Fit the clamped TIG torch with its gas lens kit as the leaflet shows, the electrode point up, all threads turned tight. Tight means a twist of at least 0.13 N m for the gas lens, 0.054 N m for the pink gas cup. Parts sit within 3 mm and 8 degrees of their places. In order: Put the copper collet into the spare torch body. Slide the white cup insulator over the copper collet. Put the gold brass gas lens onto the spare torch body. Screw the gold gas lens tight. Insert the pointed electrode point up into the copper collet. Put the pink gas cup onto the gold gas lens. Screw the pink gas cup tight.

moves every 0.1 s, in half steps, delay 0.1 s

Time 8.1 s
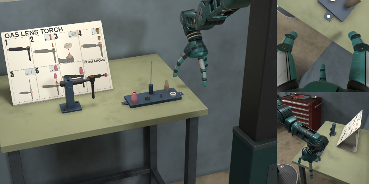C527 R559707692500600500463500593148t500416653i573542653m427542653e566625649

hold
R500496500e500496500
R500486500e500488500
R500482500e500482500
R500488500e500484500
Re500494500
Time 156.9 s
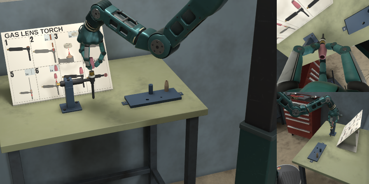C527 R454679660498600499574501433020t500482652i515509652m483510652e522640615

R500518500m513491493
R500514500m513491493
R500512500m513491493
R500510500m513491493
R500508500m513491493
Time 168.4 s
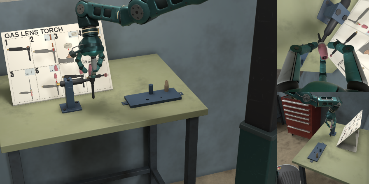C527 R454685660491598518462480591033t500475653i521512652m479512652e506613629

R502500499502400499500
R500498500501400497500
R499500503501400497500
R499500503501400497500
R498500501501400496500
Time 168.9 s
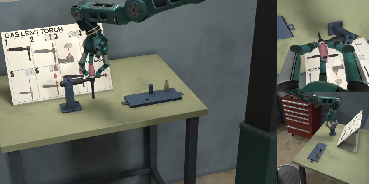C527 R454685660480598505405479521033t500475653i521512652m479512652e503611627

R500500500501400496500
R499500503499400498500
R498500501500400500500
R498500501500400500500
R500500500500400500500
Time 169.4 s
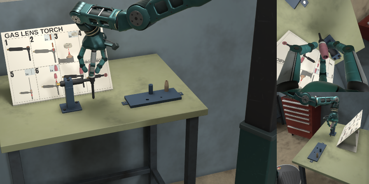C527 R453685660486598488427481435033t500475653i521512652m479512652e505619623

R498500501500400500500
R497502499500400500500
R499500498500400500500
R500500500501400502500
R498500501501402502500
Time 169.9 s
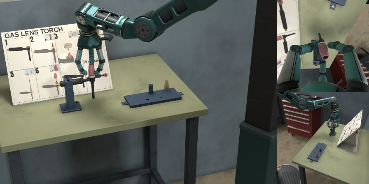C527 R453685660502598481511481402033t500475653i521512652m479512652e511627620

R500500500500416500500
R500500500500434500500
R500500500500462500500
hold
R502500499500498500500
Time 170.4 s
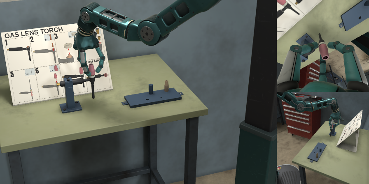C527 R453685660513598487570482431033t500475653i521512652m479512652e514630620

hold
hold
hold
R498500501t500505500i496498500m504498500
R498500501500502500500
Rt500505500i496498500m504498500
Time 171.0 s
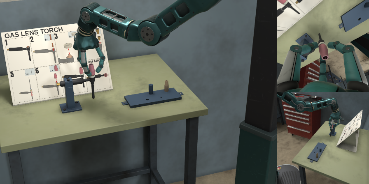C527 R453685660513598487571482432031t500476653i521512652m479512652e514630620

Rt500505500i496497500m504498500
Rt500505500i499500500m504498500
R500500500500502500500t500505500m499500500
R500500500500504500500t500503499i495497498m504498498
R502502499500510500500t500505496i490494495m508495495
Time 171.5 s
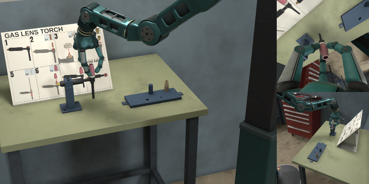C527 R453685660513598487570482431023t500482653i518511653m483510653e514630620

R502500499500524500500
R502500499500542500500t500505497
R503500501500568500500m508496497
R503498501500590500500
R502498499500600500500t500506498
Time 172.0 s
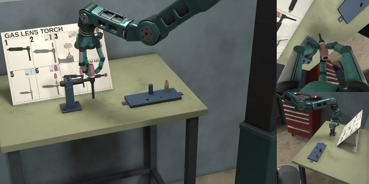C527 R453685660508598483543482412021t500482652i517510652m483510652e513629620

R502500499500604500500i490495496m509495496
R501500497500604500500t500508497i489494495m510494495
R501498497499602498500i488494495m511494495
R499500498499602498500
R499500496500602500500
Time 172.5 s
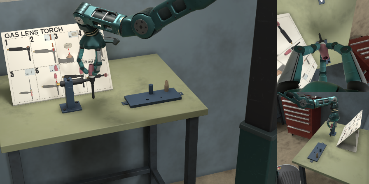C527 R454685660491598484452481414021t500483652i517510652m484510652e508623621

R499500496501602502500
R497500497501602502500
R497500497499602503500
R497500497499602504500
R495500498499602504500
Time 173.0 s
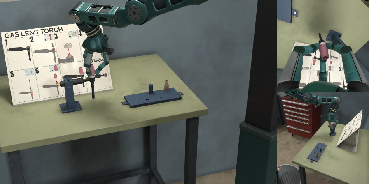C527 R454686660481598500402481491020t500482652i517510653m484509652e503612625

R495500498498602505500
R494500500498602505500
R494500500497602503500
R492500503496604501500
R492500503496604501500
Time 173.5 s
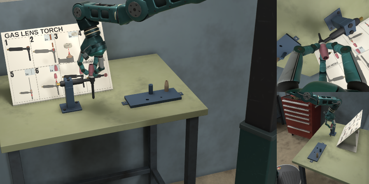C527 R454686659487598516437479575020t500482652i517510653m484509652e504611628

R492500503496602501500
R493500505499602503500
R493500505499604503500
R496500506501604502500
R496500506501604504500
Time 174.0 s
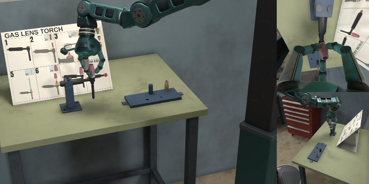C527 R454686659506598518526481595020t500482652i517510653m484509652e508618628

R496500506501604504500
R498500507501604502500
R498500507501602502500
R499500504503602501500
R499500504503600501500
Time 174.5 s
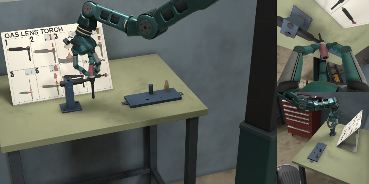C527 R453686660518598505593481531020t500482652i516509653m483510652e513627625

R499500504501586502500
R501500504501568502500
R501500502500538500500
Rt500506497i491495495m509495495
Rt500505498i492496496m508496496
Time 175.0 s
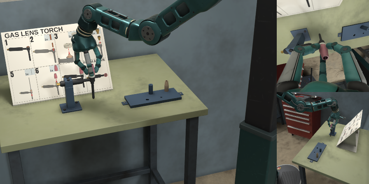C527 R453686660517598493591482464020t500483652i517510653m483510652e515630622

Ri492496496
Rt500504498i494497497m506497497
Rt500501499i498499499m502499499
R500500500500498500500t500499500i501500500m499500500
R500500500500492500500t500499500
R500500500500482500500t500498500i501501500m499501500
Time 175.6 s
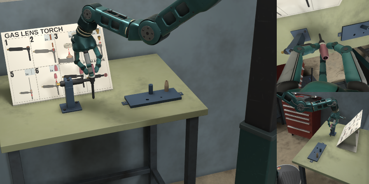C527 R453686660517598493592482465023t500481652i518510653m482510652e514630622

R500500500500462500500t500498500i502501500m498501500
R502500499500442500500t500495500i504502500m496502500
R501500497500422500500m496502500
R501500497500408500500t500496500m498501500
R499500498500402500500
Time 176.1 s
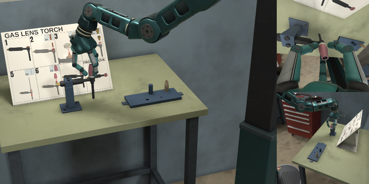C527 R453686660519598503597481515032t500476652i521512653m478513653e514629623

R499500498500400500500
R502498499500400500500
R502498499498400501500
R502500499498398501500
R502500499500400500500
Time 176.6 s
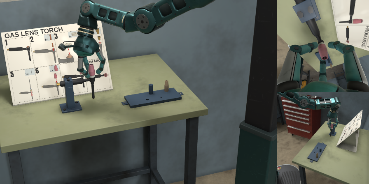C527 R453686660508598516544482588034t500475652i522513653m478513653e511622627

R502500499501400502500
R502498499503400501500
R502500499503400501500
R502500499503400501500
R503498501503400501500
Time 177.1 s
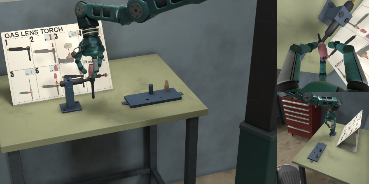C527 R454686660490598517454480587034t500475652i522513653m478513653e505612629

R503500501504400499500
R501500502504400499500
R498498501501400497500
R498500501501400496500
R498500501501400496500
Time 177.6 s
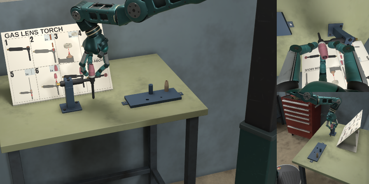C527 R453686660480598503403479513034t500475652i522513653m478513653e503611627

R499500503499400496500
R501500502499400498500
R498500501501400497500
R499502498503400497500
R497500499506398498500
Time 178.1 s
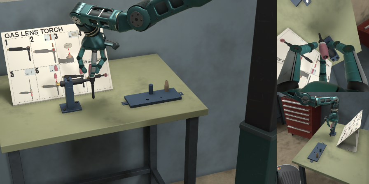C527 R453686660488598487433482428034t500475652i522513653m478513653e505618623

R497500499506398498500
R499500498508400497500
R500500500508402499500
R502500499507400502500
R502500499505402502500
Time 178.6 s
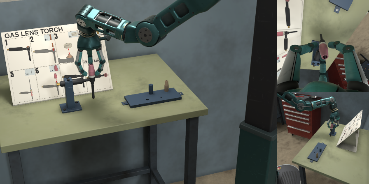C527 R453685660502599489520488403034t500475652i522513653m478513653e512630617

R502500499506416504500
R500500500506434504500
R500502500503462501500
hold
hold
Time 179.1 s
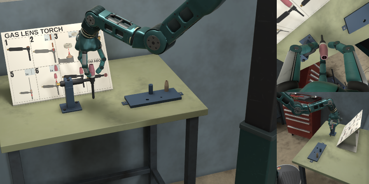C527 R453686660505600495572493431034t500475652i522513653m478513653e519636616

R500498500t500502500i497498500m503498500
Rt500504500i495497500m505497500
Rt500504500
Rt500504501i495497500m505497500
Rt500504500i497498499m505497499
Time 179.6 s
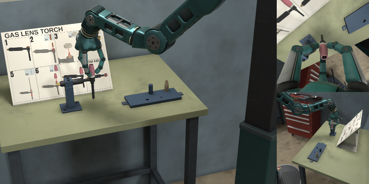C527 R453686660505600495572493430025t500479652i518511653m482510653e519636617

R500500500500502500500t500505500i499499499m501500500
R500500500500506500500t500506500
R500500500500510500500t500502499i495497498m505497498
R500500500500524500500t500507496i487493494m513493494
R502500499500542500500t500512493i481489490m519489490
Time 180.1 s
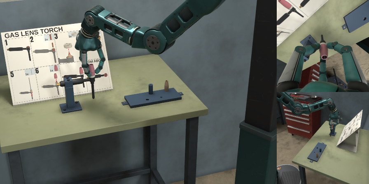C527 R453686660505600495567493426022t500482653i518510653m483510653e518636616

R502500499500570500500t500513493i480489489m520489489
R502500499500596500500
R500498500500606500500
R499498498500608500500
R499498498500608500500i481490490m519490489
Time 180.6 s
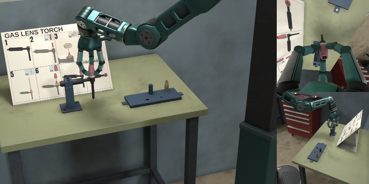C527 R454686660499600493494492400019t500483652i517510653m484509653e513631616

R499498498500608500500
R499498498501608504500
R499498496503608508500
R499498496503608514500
R499498498500608519500
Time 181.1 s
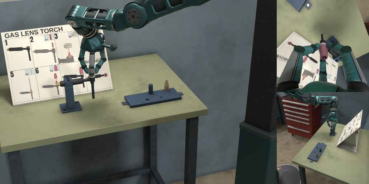C527 R454686660490599500412491453019t500483652i517510653m484509653e502615621

R497498499496608518500
R497498499493608517500
R496498499491608516500
R494498500488606513500
R494498502486606509500i480490489m519490489
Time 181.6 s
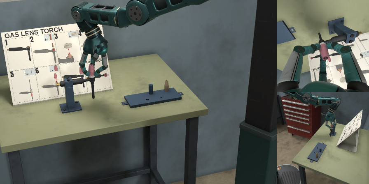C527 R454686659482598512416478549019t500483651i517510653m484509653e504614626

R492498503483608506500
R493498505484608502500t500512495i480490489m519490489
R493498505485608499500i480490489m520490489
R493498505485610495500i480490489m519490489
R494498506487608494500i480490489m519490489
